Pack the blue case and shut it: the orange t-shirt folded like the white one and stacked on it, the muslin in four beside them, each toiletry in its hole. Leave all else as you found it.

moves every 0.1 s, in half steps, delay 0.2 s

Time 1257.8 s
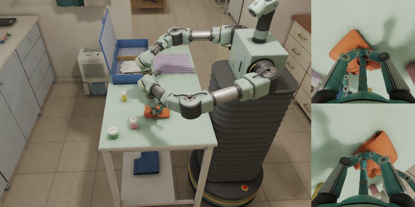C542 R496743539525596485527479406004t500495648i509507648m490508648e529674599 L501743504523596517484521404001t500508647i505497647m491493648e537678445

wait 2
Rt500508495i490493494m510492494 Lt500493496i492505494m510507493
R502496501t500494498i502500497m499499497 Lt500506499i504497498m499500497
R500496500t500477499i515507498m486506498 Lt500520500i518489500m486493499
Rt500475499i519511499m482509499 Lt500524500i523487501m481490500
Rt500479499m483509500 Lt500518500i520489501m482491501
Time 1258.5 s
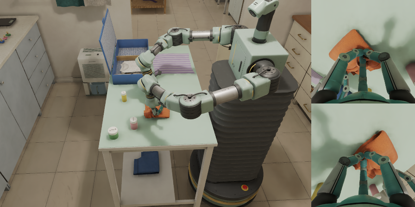C542 R496743539525596485527479406005t500493648i509506647m489507647e529674598 L501743504523596517484521404003t500509647i506497646m490493647e537678445

Rt500491499m491505500 Li511494500m490495500
Rt500497500m497502500 Li504498500m496498500
L502496501i501499500m499500500
hold
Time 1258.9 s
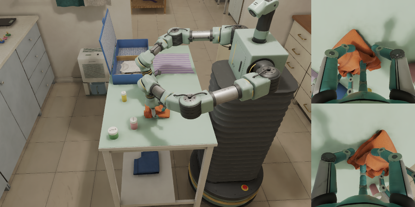C542 R495743539525596485527479406048t500467646i527516646m472516646e529674598 L501743504523596517484521404049t500533647i528484647m472484647e537678445

L500496500
R502496501
L500496500
R500496500 L500496500
R500496500 L500494500
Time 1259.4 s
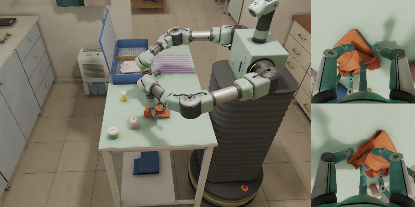C542 R495743539525596485527479406050t500467647i528517646m472516646e529674598 L501743504523596517484521404050t500533647i529483647m471484647e537678445

R500494500
hold
R500494500 L500496500
hold
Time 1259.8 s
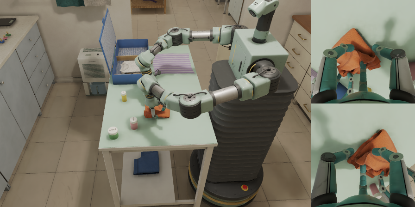C542 R495743539525596485527479406050t500467647i528517646m472516646e529674598 L500743504523596517484521404050t500533647i529483647m471484647e537677445

R500496500 L500496500
L500496500
R500496500 L500494500
hold
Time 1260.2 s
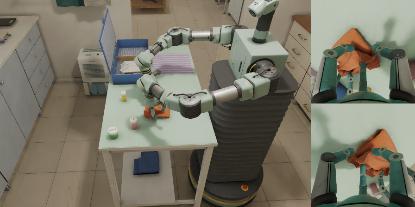C542 R495742539525596485527479406050t500467647i528517646m472516646e529674598 L500743504523596517484521404050t500533647i529483647m471484647e537677446

R502496501 L501496498
R502496501
hold
hold
R500492500 L500492500
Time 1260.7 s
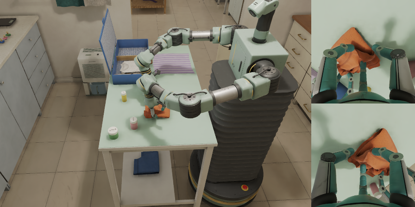C542 R494742539525596485527479406050t500467647i528517646m472516646e528674597 L499742504523596517484521404050t500533647i529483647m471484647e537677446

R497486501 L496486500
R494478501 L493478500
R493474500 L494472499
R494470501 L496468500
R496464502 L497464498
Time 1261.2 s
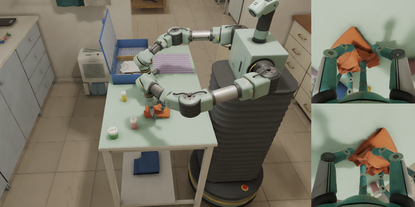C542 R493741539525596485527479406050t500467647i528517646m472516646e528673597 L499741504523596517484521404050t500533647i529483647m471484647e537676446

R501460503501500503500 L499462497499500502500
R504458505500500507500 L503458495499500506500
R513456506499500513500 L512456496499500513500
R525454506498500518500 L520456494500500519500
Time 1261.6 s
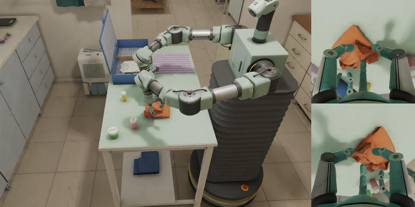C542 R492736539525596486527479406050t500467647i528517646m472516646e528670597 L497736504523596517484521404050t500533647i529483647m471484647e536673446

R536454506498500522500 L529454495500500523500
R547456508500500523500 L538456493500500523500
R551460508498500522500 L540460492499500521500
R553464509499500521500 L542464493498500518500
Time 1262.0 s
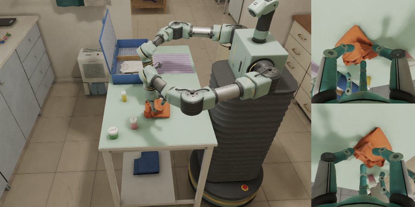C542 R495729540516598485528481406050t500467647i528517646m472516646e529665604 L499729503514598516482519403050t500533647i529483647m471484647e538669440

R550470507498500515500 L539468494499500516500
R543474506500500512500 L534474495499500513500
R528482504500500507500 L524482496
hold
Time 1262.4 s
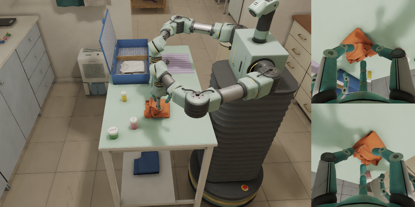C542 R502723541504599484530484406050t500467647i528517646m472516646e532660613 L505723502503599516480516403050t500533647i529483647m471484647e541664433

hold
hold
hold
hold
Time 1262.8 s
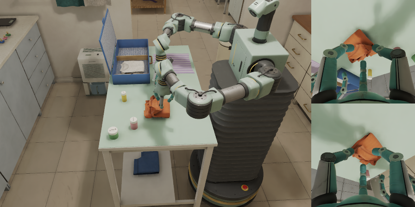C542 R505721541501599485531485406050t500467647i528517646m472516646e533658615 L508721501499599516480515403050t500533647i529483647m471484647e542663430

R510504499499496502500t500497500i503501500m497502500 L508504503499504502500t500503500i503499500m498498500
R518514497501492503500 L514514504498508503500
R525526494501488506500 L519526507497512505500t500502500i502499500
R530534493503486507500 L525534509499514506500
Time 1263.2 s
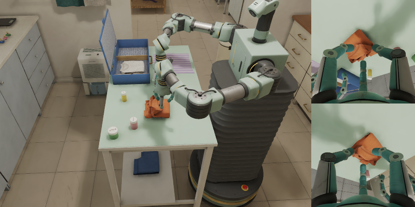C542 R506721541501599485531485406051t500466647i529517646m471517646e533659615 L508722501499599515479515403052t500534647i529483647m471484647e542663430

R534540491503484507500 L527540510499516506500
R535542489502482508500 L530542509497518508500
R534546491502480508500 L530546509495520508500
R531550491504478509500 L527548510495522508500
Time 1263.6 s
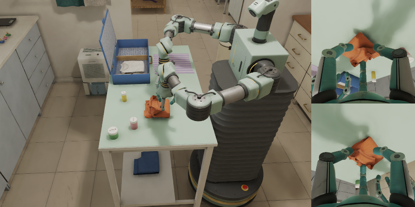C542 R510727540499599486538487409056t500464647i531518647m469518646e533662615 L511727502497599514472513405056t500536647i531482647m469482647e543667430

R524550491504478509500 L521550511496522510500
R519550493504480509500 L515548510497520508500
R511548493501486506500 L509548508499516506500
R506546494 L504546505
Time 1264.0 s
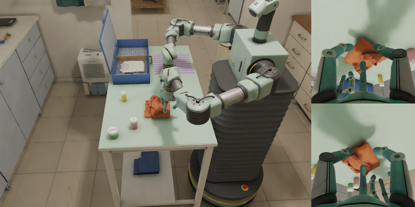C542 R514735539496599487549491414056t500464647i531518647m469518646e533668614 L515735504494599512460509409056t500536647i531482647m469482647e543672431

R503542495 L502542504
R500538496 L502538504
R502534497 L501532503
R501528498 L501530503
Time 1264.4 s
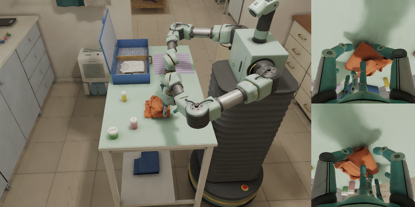C542 R515743538494599487555493417056t500464647i531518647m469518646e533674613 L516743505493599512454507412056t500536647i531482647m469482647e543679432

R501524498 L499524502
R500518500 L501518503
L502510501
hold
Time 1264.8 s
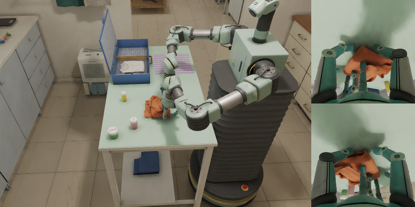C542 R515748537494599487555493417056t500464647i531518647m469518646e533678612 L515748505493599512454507412056t500536647i531482647m469482647e544683432

hold
Rm500500501
hold
Rm501499501
Rm501499500
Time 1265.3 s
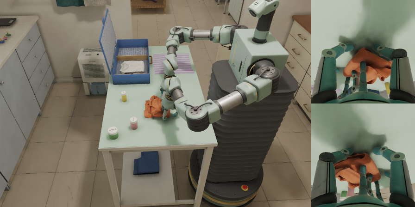C542 R515750537494599487555493417056t500464647i531518647m468518647e533679612 L515750505492599512454507412056t500536647i531482647m469482647e544684433

hold
Rt500501500i499500500m502498500 Lt500499500i499500500m501501500
Rt500505500i496498500m505497500 Lt500495500i495503500m505503500
R503500499 L502498501
Rt500505500i496498500m505497500 Lt500495500i495503500m505503500
Rt500505500i496498500m505497499 Lt500495500i495503500m505503500
Rt500505500i496498500m505497499 Lt500495500i495503500m505503500
Rt500505500i496497500m505497499 Lt500495500i495503500m505503500
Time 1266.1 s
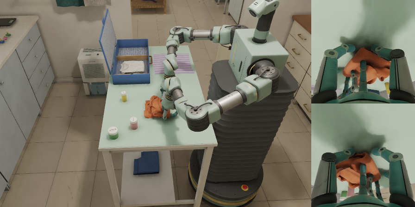C542 R515750537494599487555493417047t500469647i528516646m473516647e533679612 L515750505492599512454507412046t500531647i526485647m473484647e544684433

Rt500505500i496497500m505497500 Lt500495500i495503500m506503500
Rt500505500i496497500 Lt500495500i495503500m506504499
Rt500505500i496498500m505497500 Lt500495500i495503500m507504499
R502498501t500505500i496498500m506496499 Lt500495500i495503500m507504499
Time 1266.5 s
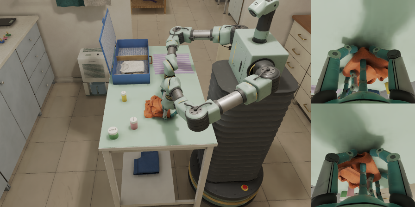C542 R515750537494599487555493417036t500476647i523513647m476514647e533679612 L515750505492599512454507412034t500525647i521488647m477486648e544684433

Rt500505500i496498500m506496499 Lt500495500i495503500m507504499
Rt500505500i496498500m507496499 Lt500495500i495503500m507505499
Rt500505500i496498500m502498499 Lt500495500i494503500m503503499
Rt500505500i496498500 Lt500494500i494503499
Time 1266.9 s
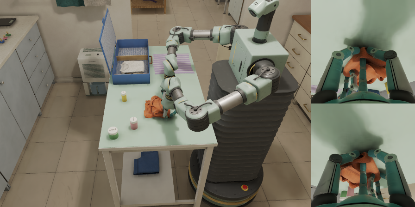C542 R515750537494599487555492417027t500482647i518511647m478513648e533679612 L515750506492599512454507412023t500518647i515492647m481488648e544684433

Rt500505500i496497500 Lt500494500i494503499m502502498
Rt500505500i495497500 Lt500494499i494504499
Rt500505500i495497500 Lt500493499
Rt500506500i495497500 Lt500493499i494505499
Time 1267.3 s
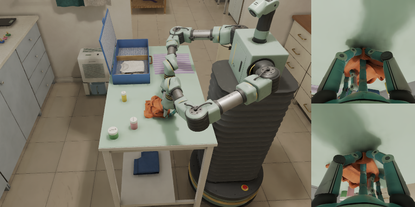C542 R515750537494599487555492417020t500488647i514508647m478514648e533679612 L515750506492599512454507412016t500513647i510493647m481488648e544684433

Rt500506500i495497500 Lt500497499i497504498m504503498
Rt500506499i494497499 Lt500493496i491507495m510507496
Rt500507499i493495499 Lt500490494i487510491m514509494
Rt500504498i496496497m504497498 Lt500489495
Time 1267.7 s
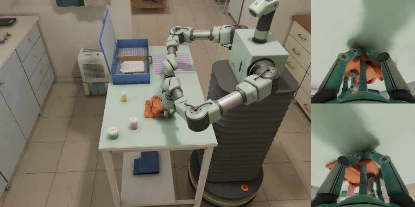C542 R515750537494599487555493417014t500493648i510506648m478514648e533679612 L515750505492599512454507412013t500510648i508493649m481488648e544684433

Rt500508496i491493495m509494497
Rt500512493i486490491m514491494 L501500498
hold
hold
